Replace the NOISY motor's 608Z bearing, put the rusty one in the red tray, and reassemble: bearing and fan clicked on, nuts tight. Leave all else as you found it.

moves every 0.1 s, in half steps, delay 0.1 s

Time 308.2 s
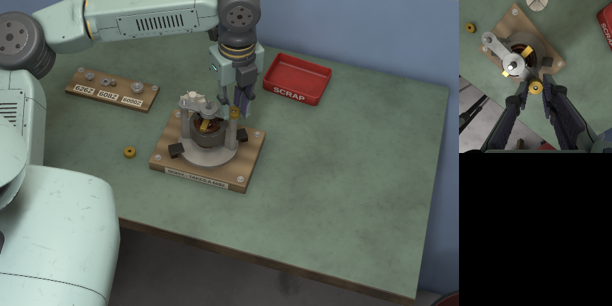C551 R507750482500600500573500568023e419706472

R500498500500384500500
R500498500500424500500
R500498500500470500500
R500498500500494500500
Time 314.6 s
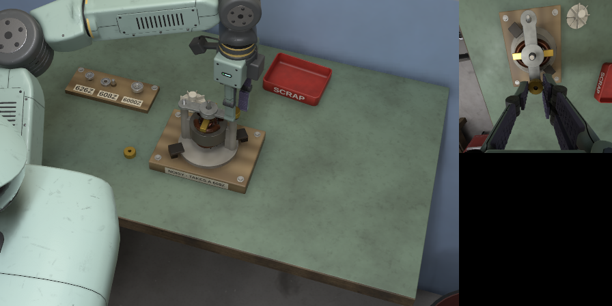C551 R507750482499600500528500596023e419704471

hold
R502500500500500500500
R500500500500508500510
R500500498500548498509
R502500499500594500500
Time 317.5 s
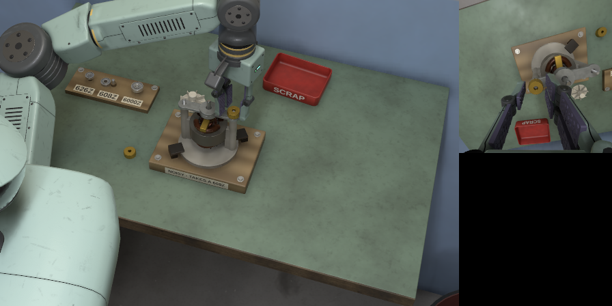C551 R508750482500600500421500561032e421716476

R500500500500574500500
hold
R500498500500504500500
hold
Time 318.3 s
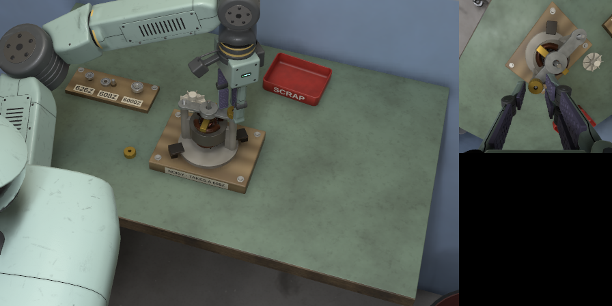C551 R507750482500600500445500583029e421715475

R500500500500378500500
R500500500500378500500
R500500500500378500500e492458482
R500498500500382500494e496478491
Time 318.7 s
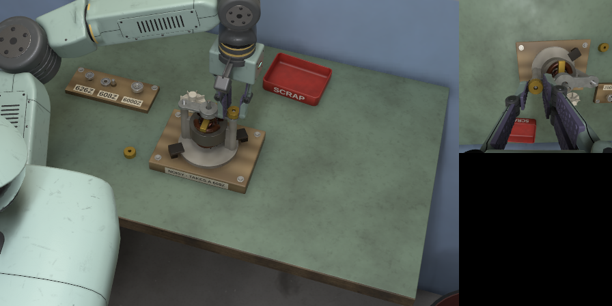C551 R507750482500600500403500523023e420710473

R500498500500380500500e499490496
R500498500500380500500e500496498
R500498500500378500500e500496498
R500498500500378500500e500500500
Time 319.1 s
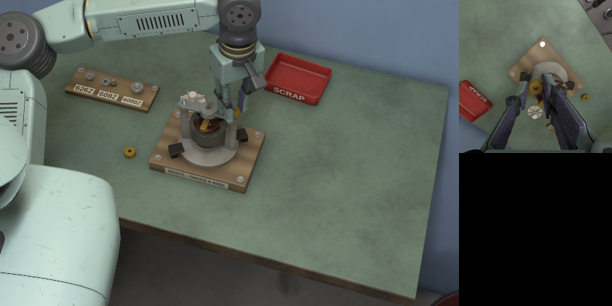C551 R508750482500600500425500433023e420706472

R500498498500380500500e500500500
R500498498500378500500e500500500
R500498498500378500500e500500500
R500498498500378500500e500500500
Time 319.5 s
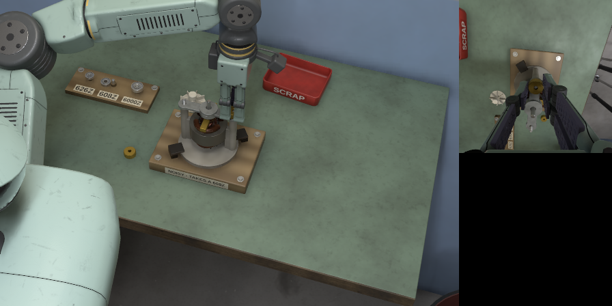C551 R507750482500600500490500400023e420706472

R500496498500380500500e500500500
R500496498500380500500e500500500
R500496498500380500500e500500500
R500496498500382500500e500500500
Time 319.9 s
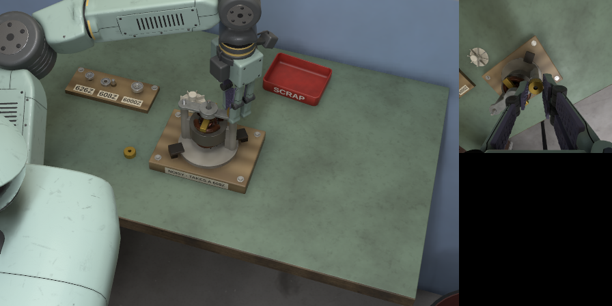C551 R507750482500600500577500436023e420706472

R500496498500380500500e500498498
R500496498500378500500e500498498
R500496498500378500500e500498500
R500496498500378500500e502498500
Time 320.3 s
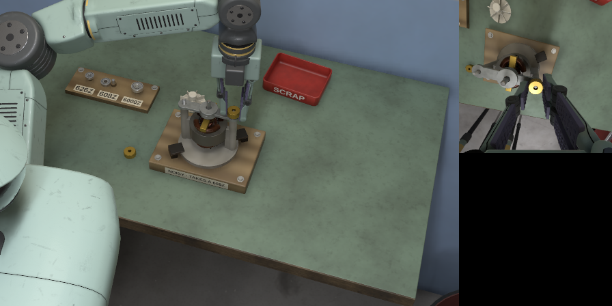C551 R507749482500600500599500515023e420706472

R500500498500386500500e501504502
R500500500500424500500
hold
hold
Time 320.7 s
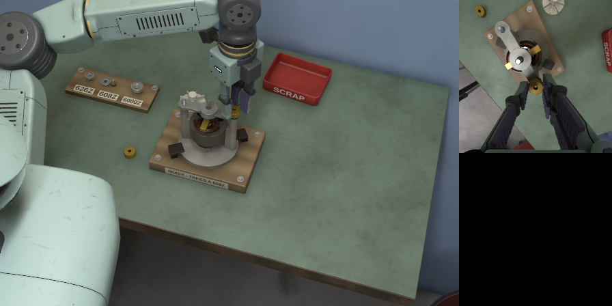C551 R507749482500600500571500571023e420706472

hold
R500486500500510500500
R502472499500522500500
R507468498500544500500
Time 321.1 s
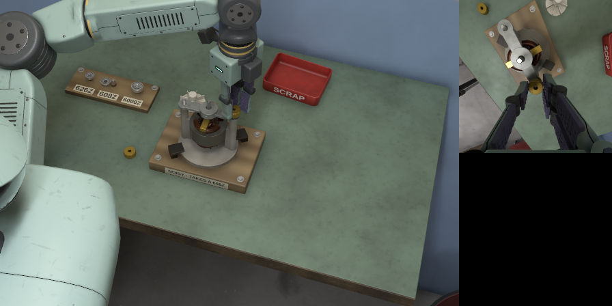C551 R507747482500600500572500569023e420706472

R511476497500564500500
R520486495500578500500
R527496492500584500500
R532500488500586500500
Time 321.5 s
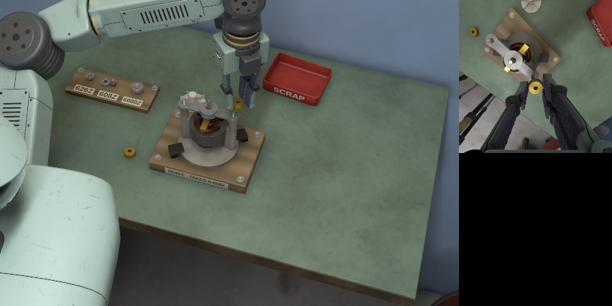C551 R510743482500600500593500537023e423707472

R534506490500584500500e539528510
R534512490500586500500
R534522490500588500500
R532534489500588500500e526520504
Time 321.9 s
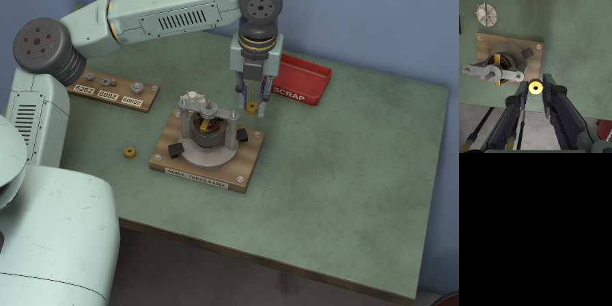C551 R517745479500600499595500469023e433713475

R529544491500586498500e516512502
R527550492500584498500
R525554492500586498500
R527556490500586500500e517520504
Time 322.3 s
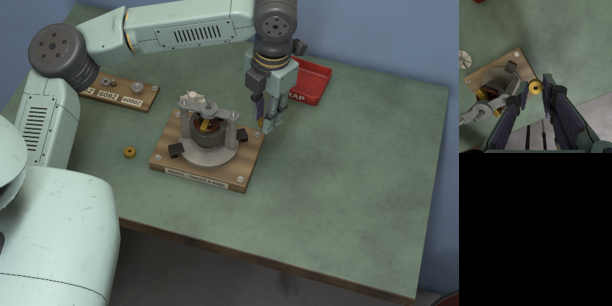C551 R523754477500600500560500420023e437718476

R527556492500586500500e516512502
R527556492500584500500
R525558492500580498500
R520564493500568498500
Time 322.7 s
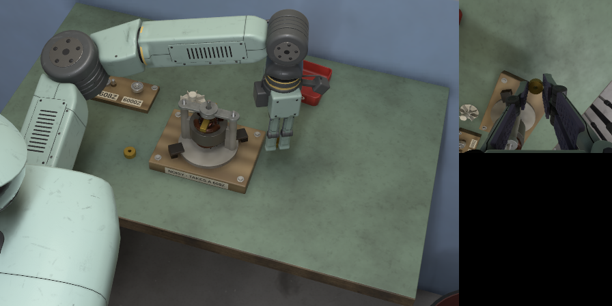C551 R529766476500600500503500400023e441723477

R516568494500554500500
R509562498500530500500
R504554499
R500538500
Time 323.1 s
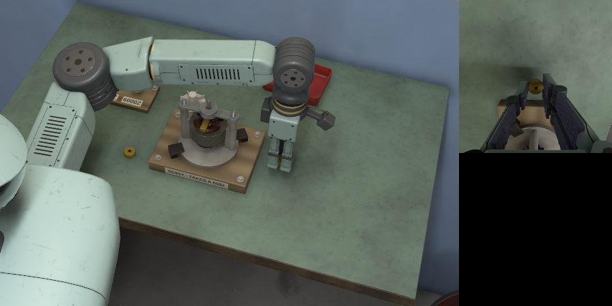C551 R532779475500600500471500404023e442730478

R498528500
R500512500
R500504500
hold
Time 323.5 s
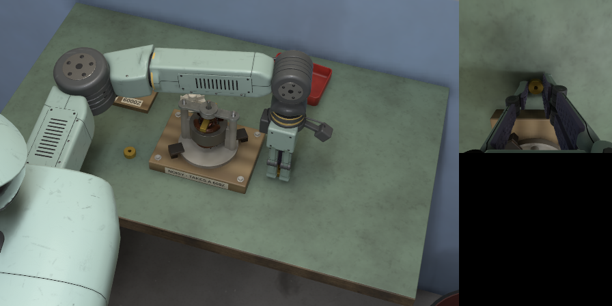C551 R532784475500600500471500404023e442732478

hold
R500500500500500500513
hold
hold
hold
